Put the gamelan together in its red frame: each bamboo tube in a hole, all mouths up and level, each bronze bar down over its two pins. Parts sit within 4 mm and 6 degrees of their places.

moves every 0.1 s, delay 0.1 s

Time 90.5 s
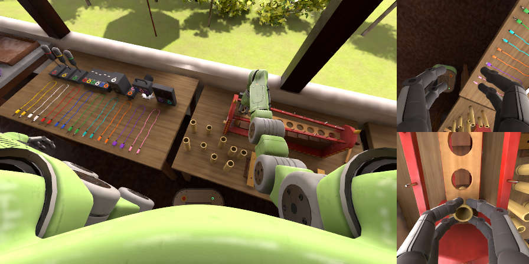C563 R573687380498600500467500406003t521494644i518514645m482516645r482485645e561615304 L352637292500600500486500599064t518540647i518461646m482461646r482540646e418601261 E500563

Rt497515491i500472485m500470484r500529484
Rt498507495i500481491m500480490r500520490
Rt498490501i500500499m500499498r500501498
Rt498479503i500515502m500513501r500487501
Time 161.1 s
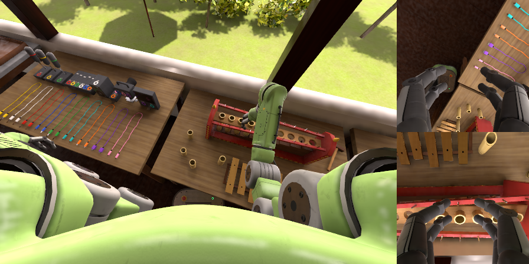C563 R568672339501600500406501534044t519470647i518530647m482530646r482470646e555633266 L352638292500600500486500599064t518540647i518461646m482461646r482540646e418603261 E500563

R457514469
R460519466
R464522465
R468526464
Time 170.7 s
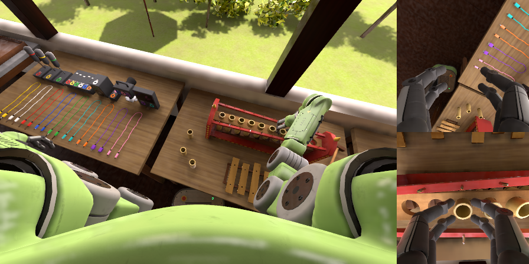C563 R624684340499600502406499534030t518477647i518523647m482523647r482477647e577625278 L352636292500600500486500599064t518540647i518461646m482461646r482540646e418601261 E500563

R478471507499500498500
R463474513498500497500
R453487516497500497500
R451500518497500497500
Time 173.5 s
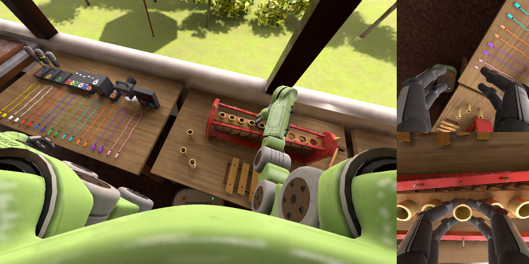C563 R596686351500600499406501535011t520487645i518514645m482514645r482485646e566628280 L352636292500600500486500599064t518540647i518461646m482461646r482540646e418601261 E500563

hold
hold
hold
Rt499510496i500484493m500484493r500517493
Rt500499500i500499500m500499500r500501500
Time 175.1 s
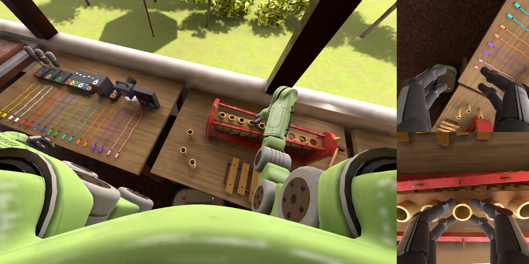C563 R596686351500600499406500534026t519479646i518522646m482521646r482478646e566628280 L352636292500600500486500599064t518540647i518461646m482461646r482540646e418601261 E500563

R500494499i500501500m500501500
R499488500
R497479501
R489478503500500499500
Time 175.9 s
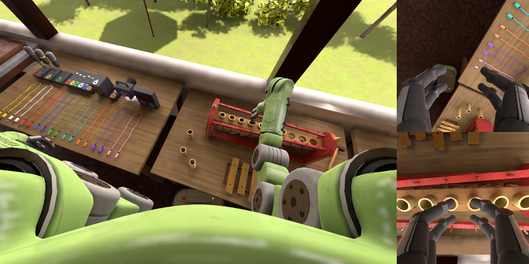C563 R586678355504600498406504534028t519478646i518522646m482522646r482478646e562626283 L352636292500600500486500599064t518540647i518461646m482461646r482540646e418601262 E500563

R491522503
R499517500500500500500
R501508498
hold
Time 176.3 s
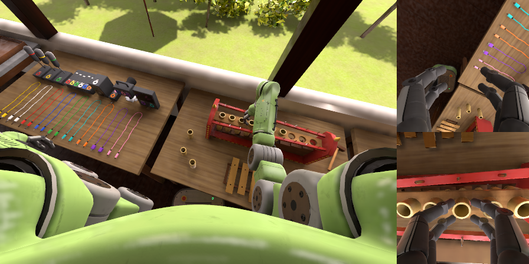C563 R582686356505600496406506534028t519478646i518522646m482522646r482478646e561628283 L352636292500600500486500599064t518540647i518461646m482461646r482540646e418601261 E500563

hold
hold
R501500499t500504500i500496500m500496500r500504500
hold
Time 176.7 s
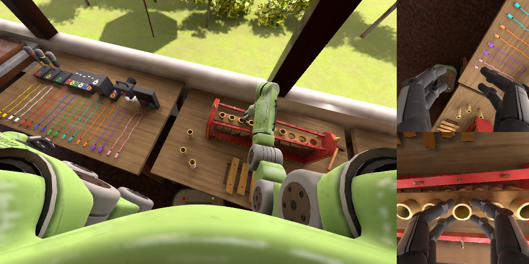C563 R582686356505600496406506534028t519478646i518522646m482522646r482478646e561628283 L352636292500600500486500599064t518540647i518461646m482461646r482540646e418601261 E500563

Rt500504500i500496500m500496500r500504500
R501500498t500504500i500496500m500495500r500504500
Ri500496500r500504500
Rt500499500i500496500m500501500r500505500
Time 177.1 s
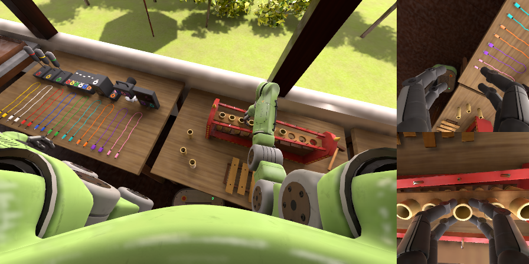C563 R582686356505600496406506534019t519483646i518518646m482517647r482482646e561628283 L352636292500600500486500599064t518540647i518461646m482461646r482540646e418601261 E500563

Rt500504499i500494498m500493498r500507498
Rt500514494i500482492m500480491r500519492
R501499499t500522490i500471485m500469484r500529485
R501498499t500522489i500469483m500469483r500531483
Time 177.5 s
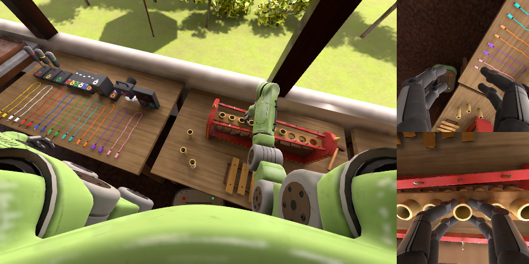C563 R582686356505600496406506534014t519485646i518515646m482515646r482485646e561628283 L352636292500600500486500599064t518540647i518461646m482461646r482540646e418601261 E500563

R501498499501500501500i500470484
R501499499501500502500t499520490
R501499499501500503500
R501500500502500503500
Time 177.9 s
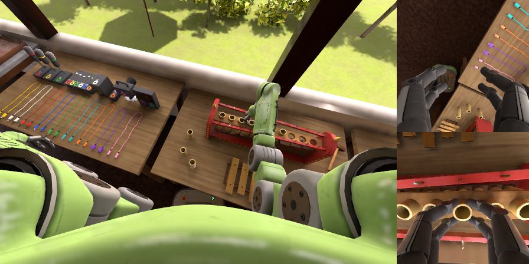C563 R582686356503600497406504534012t520486645i518514645m482514645r482486646e561628283 L352636292500600500486500599064t518540647i518461646m482461646r482540646e418601261 E500563

R501501500
R501502499
hold
hold
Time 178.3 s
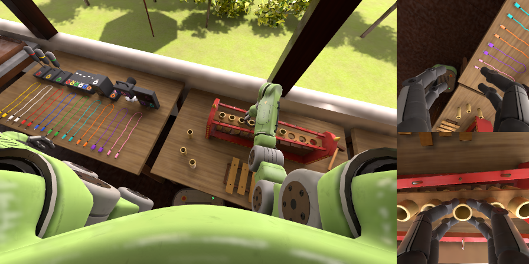C563 R582686356501600499406501534012t520486645i518514645m482514645r482486646e561629282 L352636292500600500486500599064t518540647i518461646m482461646r482540646e418601261 E500563

hold
Rt499510496i500484493m500484493r500516493
Rt500499500i500499500m500499500r500501500
Ri500501500m500501500r500499500
Rt500499500i500501500m500501500r500499500
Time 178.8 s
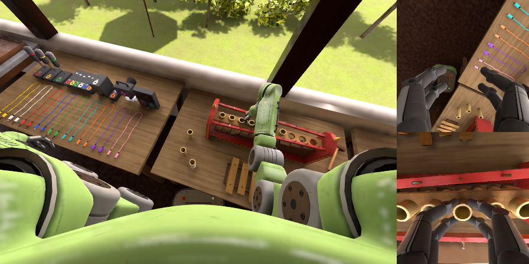C563 R582686356501600499406501534016t520484646i518517646m482516646r482483646e561629282 L352636292500600500486500599064t518540647i518461646m482461646r482540646e418601261 E500563

Rt500499500i500501500m500501500r500499500
Rt500498500i500502500m500502500r500498500
Rt500497499i500503499m500504499r500497499
Rt500497499i500503499r500497499
Rt500499500i500502500m500502500r500498500
Rt500499501
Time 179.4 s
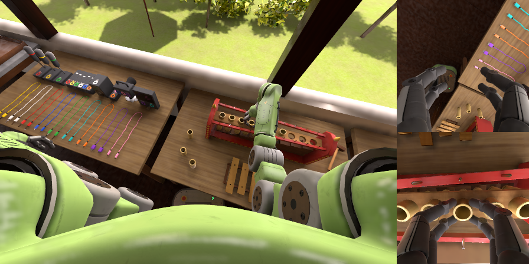C563 R582686356501600499406501534024t520480645i518520645m482520645r482480646e561629282 L352636292500600500486500599064t518540647i518461646m482461646r482540646e418601261 E500563

Rt499498501i500501501m500502501r500498501
R500499499t499498501i500501501
R500497499t499498501i500501501
R501494499
R500488499i500501500
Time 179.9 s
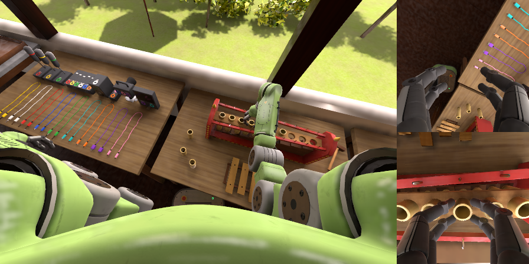C563 R582685356501600499406501534028t519478647i518522647m482522646r482478646e561629282 L352636292500600500486500599064t518540647i518461646m482461646r482540646e418601261 E500563

R497479500
R489477503
R477484507499500499500
R471496509499500498500
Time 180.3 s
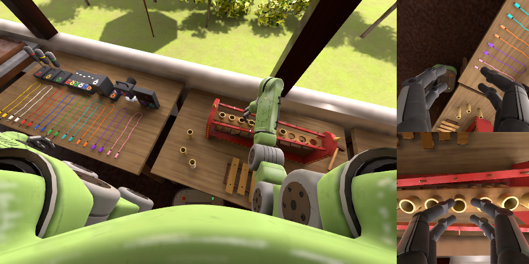C563 R577677358502600499406502534029t519478647i518522646m482522646r482478646e559626284 L352636292500600500486500599064t518540647i518461646m482461646r482540646e418601262 E500563

R472508509
R480517506499500499500
R491522502
R498518500
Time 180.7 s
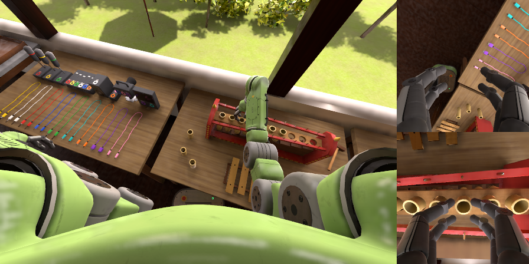C563 R568684361504600497406505534029t519478647i518523646m482522646r482478646e557627286 L352637292500600500486500599064t518540647i518461646m482461646r482540646e418601261 E500563

R501508499501500501500
hold
R501500498
hold
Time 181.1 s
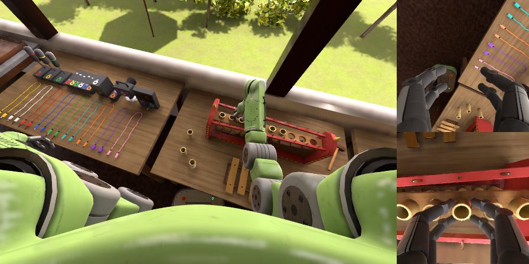C563 R568686361503600498406504534029t519478647i518523646m482522646r482478646e556628286 L352636292500600500486500599064t518540647i518461646m482461646r482540646e418601261 E500563

R501500499t500505500i500495500m500496500r500505500
R502499499
R503499498t500505500i500495500m500496500r500505500
Rt500505500i500495500m500496500r500505500
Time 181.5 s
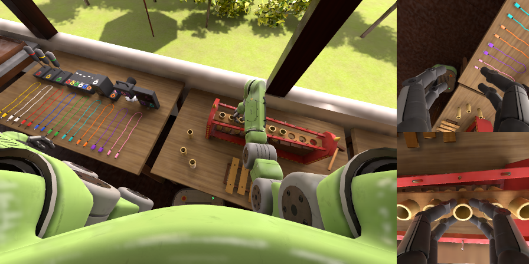C563 R568686361503600498406504534020t519483647i518518647m482518646r482482647e557628285 L352636292500600500486500599064t518540647i518461646m482461646r482540646e418601261 E500563

Rt500506500i500495500m500496500r500505500
Rt500505498i500493497m500493498r500507497
Rt500513494i500480491m500480492r500520491
Rt500521488i500469483m500469483r500530483
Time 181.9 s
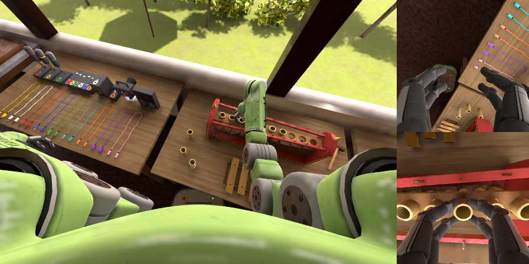C563 R568686361503600498406504534014t519486646i518516646m482516646r482485646e556628286 L352636292500600500486500599064t518540647i518461646m482461646r482540646e418601261 E500563

Rt499521488i500468482m500468482r500531482
Rt499520489i500469483m500470483r500531483
R501498499m500470484r500530484
R501498499501500501500t499519490
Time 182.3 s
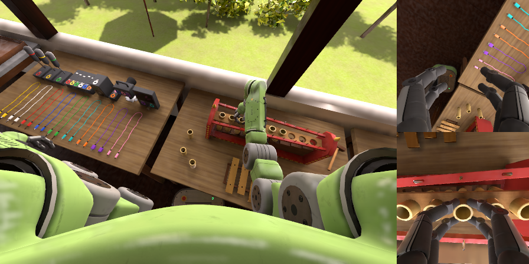C563 R568686360503600498406504534011t519487645i518515645m482515645r482486645e556628285 L352636292500600500486500599064t518540647i518461646m482461646r482540646e418601261 E500563

R501499500501500502500
hold
R500500500500500501500
R500501499
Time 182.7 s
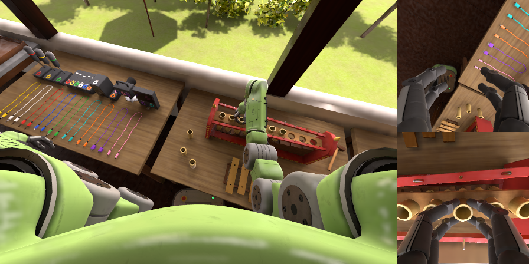C563 R568686361501600498406502534011t520487645i518515645m482515645r482486645e557628286 L352636292500600500486500599064t518540647i518461646m482461646r482540646e418601261 E500563

R501501499
hold
hold
hold
R501500499501500501500
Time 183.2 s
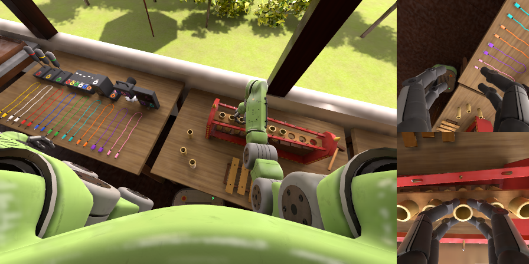C563 R568686361501600498406501534011t520487645i518515645m482515645r482486645e557628286 L352636292500600500486500599064t518540647i518461646m482461646r482540646e418601261 E500563

R501501498
hold
hold
hold
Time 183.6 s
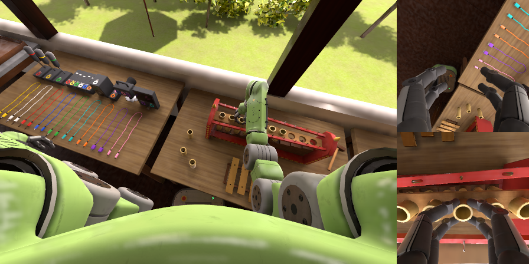C563 R568686361500600499406500534013t520486646i518516646m482516646r482485646e557629285 L352636292500600500486500599064t518540647i518461646m482461646r482540646e418601261 E500563

Rt499510496i500484493m500484493r500516493
Rt500500501i500499500m500499500r500501500
Rt500499500i500501500m500501500r500499500
Rt500499499i500501500m500501500r500499500
Rt500499499i500501500m500501500r500499500
Rt500498500i500502500m500502500r500498500
Rt499490500i500509500m500509500r500491500
Rt499486500i500513500m500513500r500488500
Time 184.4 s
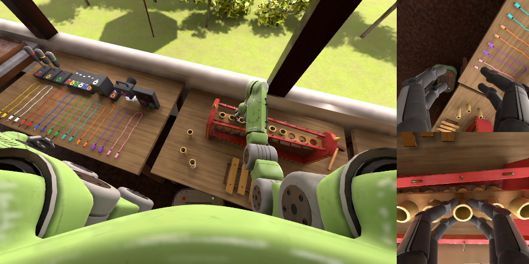C563 R568687361500600499406501534023t520481646i518520646m482520646r482480646e557629285 L352636292500600500486500599064t518540647i518461646m482461646r482540646e418601261 E500563

Rt499490500i500509500m500509500r500491500
Rt499497501i500503501m500503501
R501498499r500499501
R501497499i500499500
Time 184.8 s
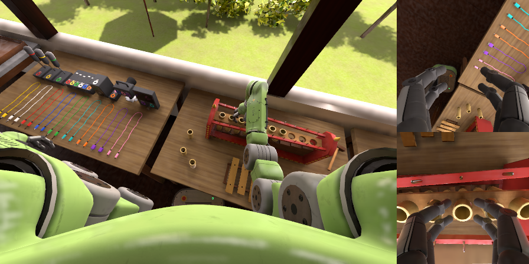C563 R568686361500600499406500534040t518472646i518528647m482528647r482472646e557629285 L352636292500600500486500599064t518540647i518461646m482461646r482540646e418601261 E500563

R501496500
R501494500
R500488498
R498479497
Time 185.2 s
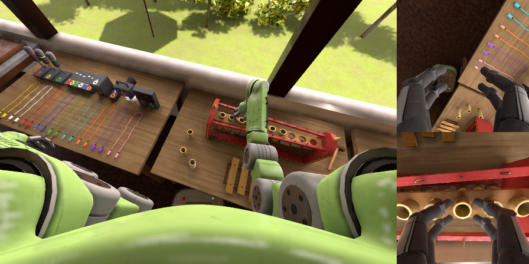C563 R568683361500600499406500534039t518472647i518528646m482528647r482472647e557628285 L352636292500600500486500599064t518540647i518461646m482461646r482540646e418601261 E500563

R491473491
R481471483e493493489
R471477475
R464487470
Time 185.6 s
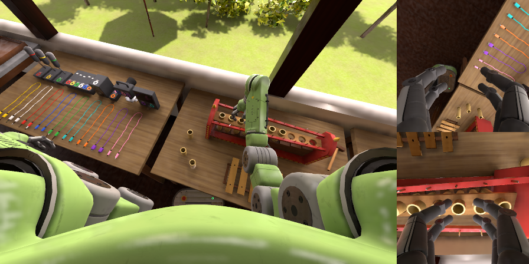C563 R560674355500600500406500534039t518472647i518528646m482528647r482472647e554628279 L352638292500600500486500599064t518540647i518461646m482461646r482540646e418602261 E500563

R460496467
R459501467
R459506467
R460508467
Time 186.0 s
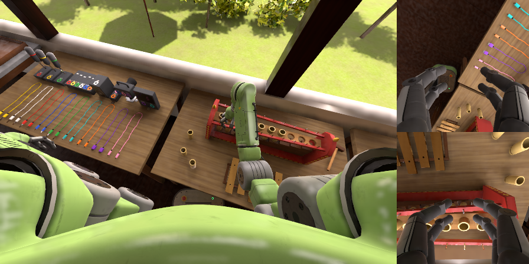C563 R542673341501600500406501534039t518472647i518528646m482528647r482472647e549631267 L352638292500600500486500599064t518540647i518461646m482461646r482540646e418602262 E500563

R460510467
R460512467
R461514468
R462515468
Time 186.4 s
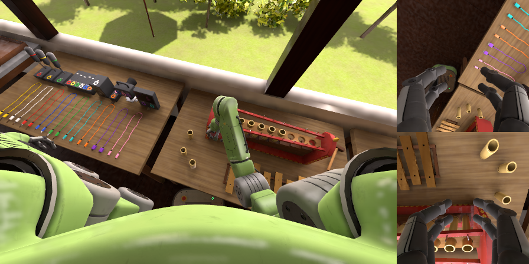C563 R524678328501600500406501534039t518472647i518528646m482528647r482472647e547635257 L352638292500600500486500599064t518540647i518461646m482461646r482540646e418602262 E500563

R462517468
R462518469
R463521470
R464524471
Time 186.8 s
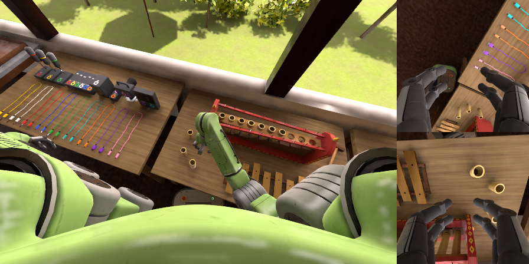C563 R507686315501600499406501534039t518472647i518528646m482528647r482472647e547640251 L352638292500600500486500599064t518540647i518461646m482461646r482540646e418602262 E500563

R468528473
R472532477
R480532483
R489527490
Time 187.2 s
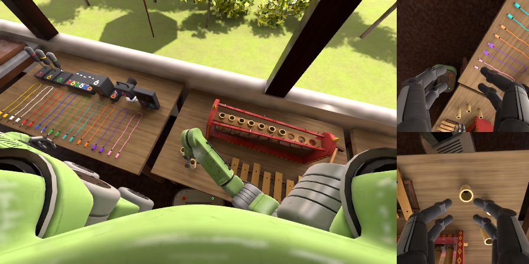C563 R495700305501600499406501534039t518472647i518528646m482528647r482472647e547643249 L353638292500600500486500599064t518540647i518461646m482461646r482540646e418602262 E500563

R496518496
R499508498
hold
hold
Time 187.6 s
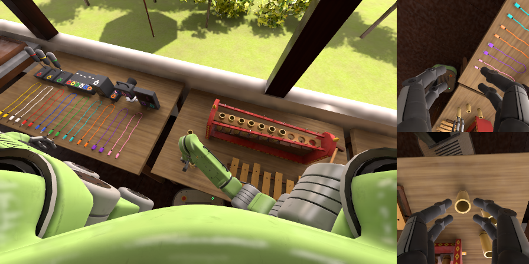C563 R494705304500600499406501534039t518472647i518528646m482528647r482472647e547644249 L353638292500600500486500599064t518540647i518461646m482461646r482540646e418602262 E500563

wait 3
R502499500
hold
R501500500
hold
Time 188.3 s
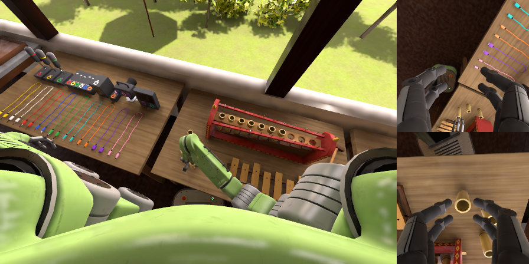C563 R494705305500600499406500534039t518472647i518528646m482528647r482472647e547644249 L353638292500600500486500599064t518540647i518461646m482461646r482540646e418602262 E500563

hold
R501507499t500503500i500498500m500497500r500504500
R501515499t500505500i500495500m500494500r500506500
R501516498t500505500r500506500
R501513498t500505500i500496500m500494500r500506500
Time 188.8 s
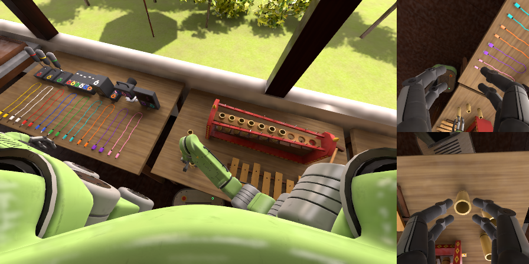C563 R494709305500600499406501534033t518476647i518525646m482524647r482476647e547645249 L353638292500600500486500599064t518540647i518461646m482461646r482540646e418602262 E500563

R501507499t500505500i500496500m500494500r500506500
R501502499t500505500i500496500m500494500r500506500
Rt500505500i500496500m500494500r500506500
Rt501500500i500496500m500499499r500506499
